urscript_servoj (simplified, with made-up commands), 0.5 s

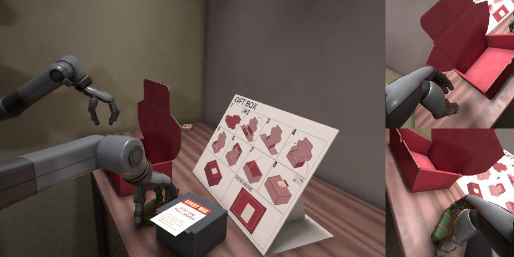R joints 30 58 -40 96 60 -48 6, 634 -266 19, 1 1 -100, 88 48 1, 83, tips 17 -4 124, 28 97 126, 6 93 125, -17 93 121. L joints 31 28 -18 106 30 -87 19, 629 172 145, 0 0 -100, -96 27 0, 32, tips 17 -23 123, 26 -70 125, 6 -71 124, -15 -71 121. Torso joints 610. Base. Camera 402 -856 429, 49 82 -29, 86 -51 2
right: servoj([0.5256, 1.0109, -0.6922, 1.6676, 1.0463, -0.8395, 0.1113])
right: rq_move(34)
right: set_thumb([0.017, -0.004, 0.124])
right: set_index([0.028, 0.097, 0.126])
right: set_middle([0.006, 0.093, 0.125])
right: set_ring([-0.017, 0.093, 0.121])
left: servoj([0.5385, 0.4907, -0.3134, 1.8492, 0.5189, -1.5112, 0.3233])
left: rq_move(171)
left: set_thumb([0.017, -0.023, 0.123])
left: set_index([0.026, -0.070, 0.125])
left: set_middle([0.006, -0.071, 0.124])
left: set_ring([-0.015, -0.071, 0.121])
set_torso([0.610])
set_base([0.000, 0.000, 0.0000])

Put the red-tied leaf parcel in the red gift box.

right: servoj([0.5759, 1.0712, -0.6346, 1.7811, 1.0650, -0.9597, 0.2112])
right: rq_move(78)
right: set_thumb([0.016, 0.003, 0.125])
right: set_index([0.028, 0.096, 0.126])
right: set_middle([0.006, 0.088, 0.125])
right: set_ring([-0.017, 0.090, 0.121])
left: servoj([0.5379, 0.4912, -0.3124, 1.8494, 0.5198, -1.5109, 0.3226])
left: rq_move(170)
left: set_index([0.026, -0.071, 0.125])
